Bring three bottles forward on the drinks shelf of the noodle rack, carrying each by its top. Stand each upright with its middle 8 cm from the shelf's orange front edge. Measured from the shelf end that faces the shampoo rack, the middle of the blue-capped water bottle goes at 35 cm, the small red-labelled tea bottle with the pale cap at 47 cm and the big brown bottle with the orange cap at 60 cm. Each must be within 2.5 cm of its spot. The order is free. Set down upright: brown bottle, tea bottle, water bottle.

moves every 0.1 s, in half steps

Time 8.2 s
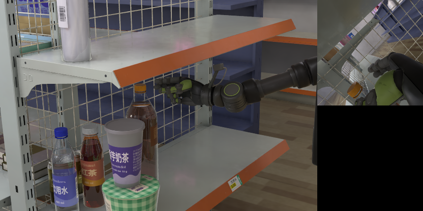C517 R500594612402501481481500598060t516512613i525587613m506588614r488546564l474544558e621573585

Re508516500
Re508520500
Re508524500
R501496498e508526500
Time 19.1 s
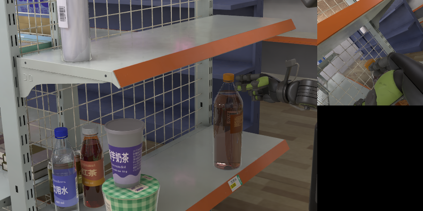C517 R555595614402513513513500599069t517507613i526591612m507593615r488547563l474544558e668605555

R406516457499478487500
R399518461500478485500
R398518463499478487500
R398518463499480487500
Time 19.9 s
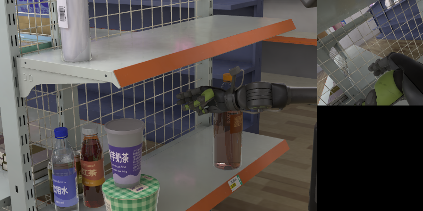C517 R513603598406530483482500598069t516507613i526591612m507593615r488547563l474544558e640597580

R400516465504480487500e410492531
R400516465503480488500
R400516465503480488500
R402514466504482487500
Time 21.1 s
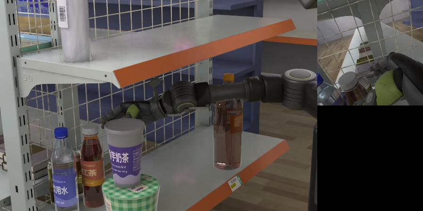C517 R465613581425552459452500588069t517507613i526591612m507593615r488547563l474544558e590589580

hold
hold
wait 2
R495498496
R486498492
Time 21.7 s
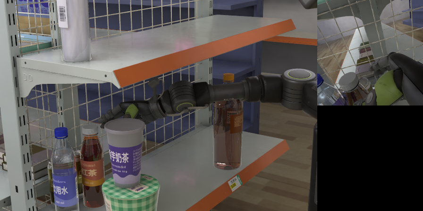C517 R464612581425552459452500588069t517507613i526591612m507593615r488547563l474544558e589589580

R473500484
R462502479
R457502475
R459502476t500503500i500497501m500498500
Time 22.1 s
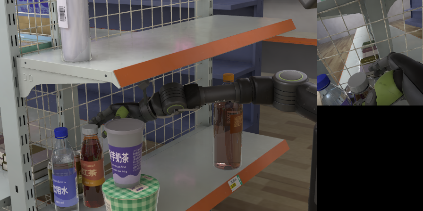C517 R457613577425552459452500588069t517507613i526591612m507593615r488547563l474544558e582589576

R469500483t500508500i500491501m500492500
R480500488t500512500i500488502m500489500
R491498493t500511500m500489500
Rt500510500i500491501m500488500
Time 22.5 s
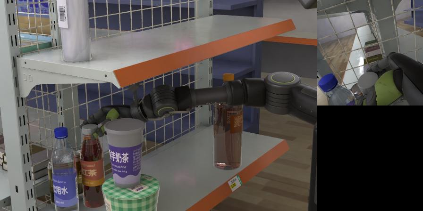C517 R453613575425552459452500588048t517517613i526580614m506583615r488547563l474544558e578590573

Rt500509500i500502500m500495500
R501498498t500503500i500504500m500494500
Rt500500499i500497500m500499499
Rt500504499i499490500m500496499r500500498l500500498
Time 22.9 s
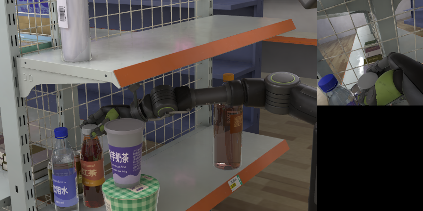C517 R453613575425552459452500588039t516522613i526580614m506576615r488547563l474544558e578590573

Rt500506499i500493500m500496499
Rt501509498r500500498l501500498
Rt501511498r500500498l501500498
Rt501514497i500494500m500495499r500500498
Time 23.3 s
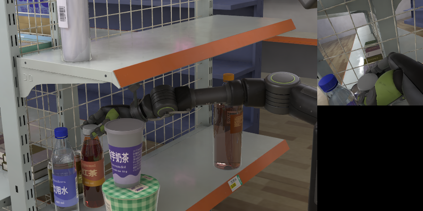C517 R453613575425552459452500588037t516522613i526576614m507574614r488547561l475544556e578590573

Rt501514497i499494500r500500498l500500498
Rt501516497i499493500m500494499r500500498l500500498
R501494498t502518496r500500498
R501490498m500494499r500500498l500500498
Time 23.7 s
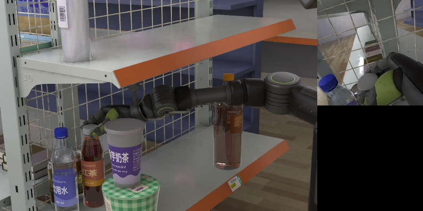C517 R453613575425552459452500588035t516523613i525575614m507573614r488547558l475544553e578589573

R501484498t502517496r500500498
R501476498i500493500r500500498
R501474498
R501480496
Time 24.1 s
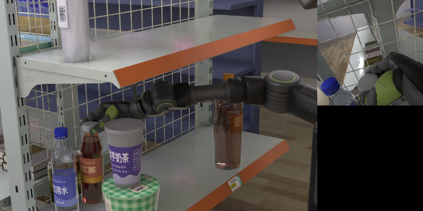C517 R452611575425552459452500588035t515523613i526575614m507573614r488547556l475544552e577588573

R502486499t504516496r500501499l500501499
hold
R502494499t505515497i499494500
Rm499495499
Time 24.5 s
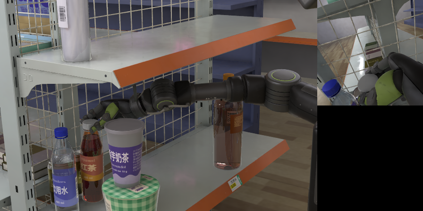C517 R452609575425552459452500588035t515522613i526574614m507573614r488547555l474545551e578588573

Rt505515497i499496500
R504496499t504517496i500495500
R508496500500502500500i500494499m500495498
R515494504500504500500
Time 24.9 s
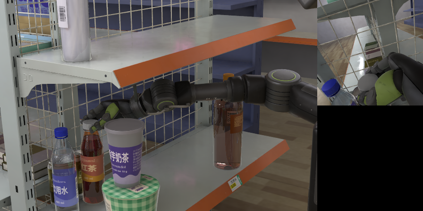C517 R453610575425552459453500588035t517523613i525574614m506573614r488548555l474545551e578588573

R524494509500506500500m500494498
R537494515500510500500t503517496i500494500
R546496519500512500500
R558496523500514500500e548504528
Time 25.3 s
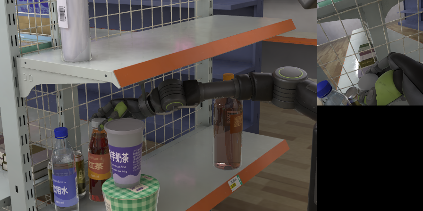C517 R459609579422552464458500591035t517523613i526575614m506573614r488548555l474545551e584587577

R571496528500518500500
R580496533500522500500
R587496537500522500500
R593496539500524500500
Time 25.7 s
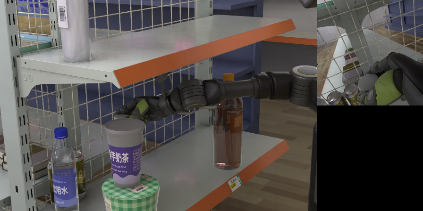C517 R475609586418552476472500596035t516523613i526575614m506573614r488548555l474545551e597587583

R595498539501524498500
R595498539501524498500
R593496539501524498500
R593498537501524498500
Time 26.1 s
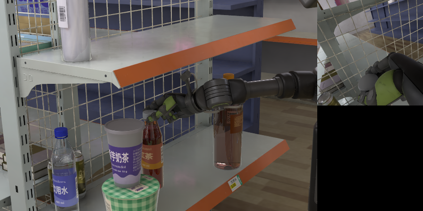C517 R494609595415552490489500599035t516523613i526575614m506573614r488548555l474545551e613588585

R595496537500524500500e575518498
R593496537500524500500e570524495
R593498537501524498500
R588500533501522498500
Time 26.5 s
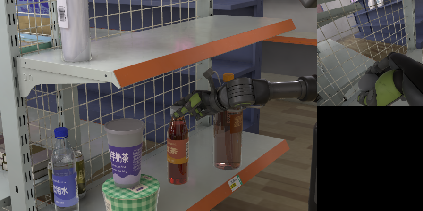C517 R513609603415552505506500600035t516523613i526575614m506573614r488548555l474545551e628592584

R581498529500520500500
R570500524500518500500
R559502521501516498500
R545504517501512498500
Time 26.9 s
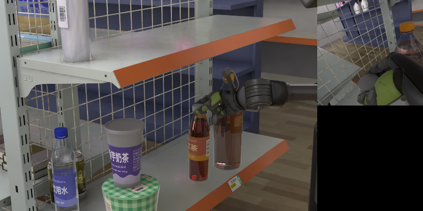C517 R528610609416552516519500598035t516523613i526575614m506573614r488548555l474545551e639595581

R532504511501508498500
R523506507500506500500
R512506503500504500500
R504504499
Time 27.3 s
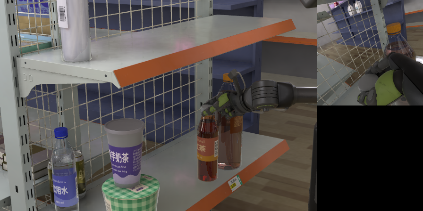C517 R533612611417552520524500597035t516523613i526575614m506573614r488548555l474545551e643597579

R501502498
R501500498
R501500498
R501500498t502508499i499496500m500497500
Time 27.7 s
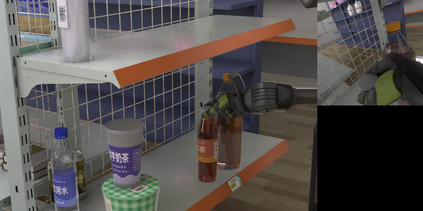C517 R533613611417552520524500597035t516523613i526575614m506573614r488548555l474545551e643597579

Rt501500500i500501500m500499500
Rt500499500m500501500
Rt500499500i500502500m500502500
Rt500499500i500502500m500503500
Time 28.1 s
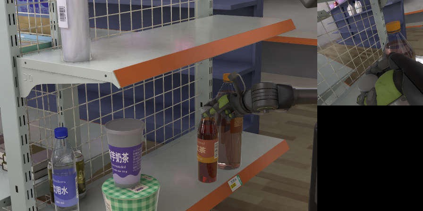C517 R533613611417552520524500597039t516521614i526577614m506574614r488548555l474545551e643597579

Rt500498500i500503500m500503500
Rt500493499i500509499m500509500r500500501l500500502
Rt500488499i500514498m500514500r500499505l500499503
Rt500489500m500514500l500498503
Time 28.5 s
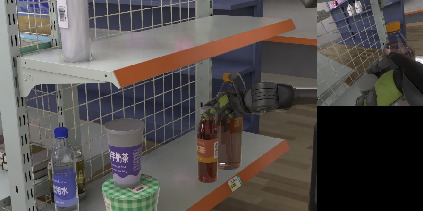C517 R533613611417552520524500597053t516514613i526583614m506583614r488547557l474545553e643597579

Rr500500503l500499504
Rr500500504l500500504
hold
Rt501500500m501501500
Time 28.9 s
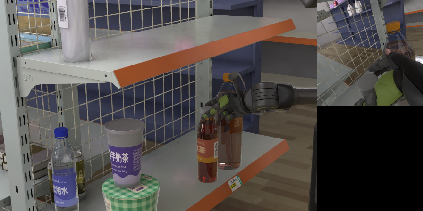C517 R533613611417552520524500597067t516507613i526590613m506592614r488546562l474544557e643597579

Rl500500501
hold
hold
R505496495
R512492493
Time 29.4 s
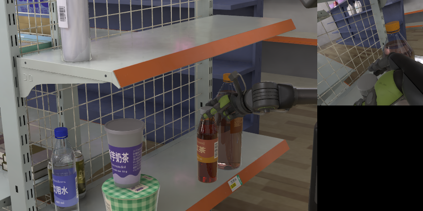C517 R534613611417552520524500597068t516507613i526590613m507592614r488547563l474544558e643597579

R524482490
R533474486500498500500i500501500
R532462476501494502500t500502500m500499500
R522454465501490504500t500503500i500499500m500497500
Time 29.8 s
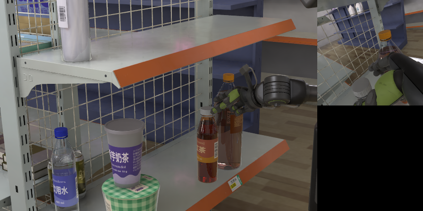C517 R540607607416551518521500598067t516508613i526591612m507592614r488547563l474544558e649599575

R497454453502484507500i500498500m500499500
R469460448502480509500t500507500i500496501m500497500r500500499l500500499
R442476448502476509500t499500500i500502500m499500500r500500501l500500501
R422488453501472511500t500505500i500501500m500496500r500499500l500500499
